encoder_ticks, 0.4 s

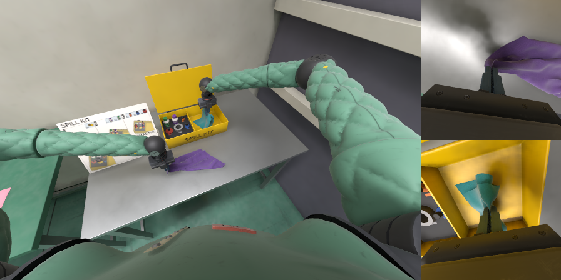R joints 87 23 -111 80 -89 67 -140, 873 -51 103, 0 0 -100, 30 -96 0, 4. L joints 75 53 -111 130 -120 72 100, 501 197 62, 0 0 -100, 29 -96 0, 3. Torso joints 803. Base. Head -5 52. Camera 140 -4 754, 61 -6 -79, -9 -100 0
3038,2307,781,2953,1036,2811,455,4,2905,2656,781,3530,685,2863,3187,3,803,0,0,2048,1989,2638

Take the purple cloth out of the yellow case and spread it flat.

3010,2321,775,2924,1024,2789,419,6,2905,2657,781,3530,685,2863,3187,5,803,0,0,2048,1989,2638
